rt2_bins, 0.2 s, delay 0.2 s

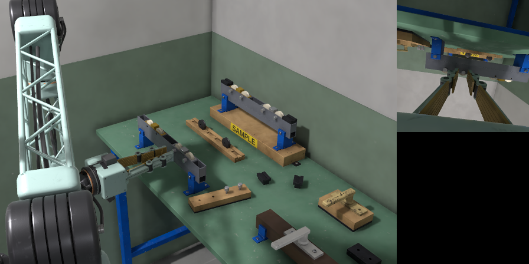R 641 410 100, 98 -18 -3, 18 98 -2, 29. Base. Camera -284 -630 991, 62 60 -50, 69 -72 0

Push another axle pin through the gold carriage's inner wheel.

0 129 113 136 134 156 132 213 128 128 128
